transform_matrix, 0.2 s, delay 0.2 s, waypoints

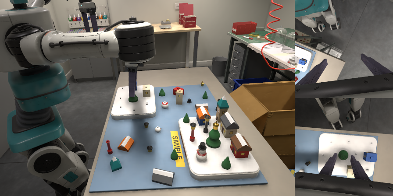R 371 -194 82, -9 7 -99, 60 80 0, 52. L 373 235 264, 0 0 -100, 0 100 0, 128. Base. Camera 42 -856 473, 45 74 -51, 83 -55 -6
right matrix: -0.796 0.598 -0.093 0.371 0.594 0.801 0.071 -0.194 0.117 0.001 -0.993 0.082; gripper: 0.052
left matrix: -1.000 0.000 0.000 0.373 0.000 1.000 0.000 0.235 0.000 0.000 -1.000 0.264; gripper: 0.128
base: 0.000 0.000 0.000

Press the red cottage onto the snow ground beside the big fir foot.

right matrix: -0.423 0.905 -0.042 0.417 0.901 0.425 0.082 -0.205 0.093 -0.003 -0.996 0.108; gripper: 0.055
left matrix: -1.000 0.000 0.000 0.373 0.000 1.000 -0.001 0.235 0.000 -0.001 -1.000 0.264
base: 0.000 0.000 0.001
